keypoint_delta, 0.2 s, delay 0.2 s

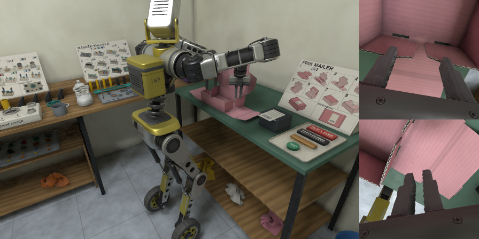R 307 529 1203, 0 100 1, 97 1 -23, 12. L 183 555 1448, 2 100 1, -87 2 -49, 60. Base. Camera 642, -3 48 87, 100 6 0

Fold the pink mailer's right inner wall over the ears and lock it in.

R559539415518499505482499489 L500516501492498496500502500 B500500500
